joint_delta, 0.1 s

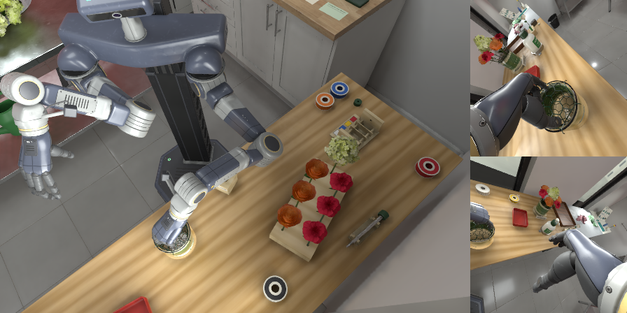R joints -49 99 35 88 -73 -115 -30, 481 -114 1234, 0 0 -100, 100 0 0, 96, tips 15 -12 123, 21 106 124, 4 106 125, -13 107 122, -28 104 102. L joints 41 72 -66 89 73 -75 -5, 553 130 984, 1 -1 -100, -71 71 -1, 48, tips 15 -4 125, 15 -90 126, 6 -44 74, -10 -41 66, -22 -39 60. Torso joints 548. Base. Camera 776 408 1938, -47 -9 -88, -9 99 -6

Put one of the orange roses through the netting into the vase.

L498508507500505492503500t500500500i500500500m500500500r500500500l500500500 B500500500
